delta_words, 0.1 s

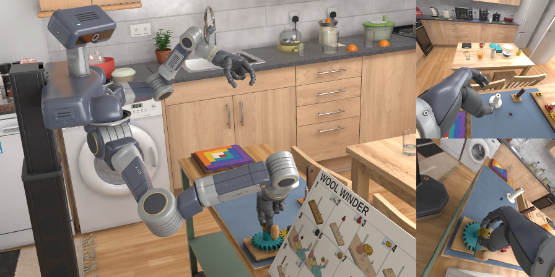R 108 694 1174, 0 100 -1, -12 1 99, 21, tips 14 28 125, 24 63 125, 6 63 126, -10 40 66, -22 39 59. L 87 424 1657, 27 76 -59, -91 0 -42, 50, tips 15 -15 124, 24 -79 125, 6 -80 125, -10 -40 66, -22 -39 59. Base. Camera 782, -3 35 94, 100 7 0

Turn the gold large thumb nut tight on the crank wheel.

R left 1 down 1 cw 20 close 16t501509498i499497499m500497498r500500498l500500499 L right 0 tipaway 0 close 1t500500500r500500500l500500499 B500500500
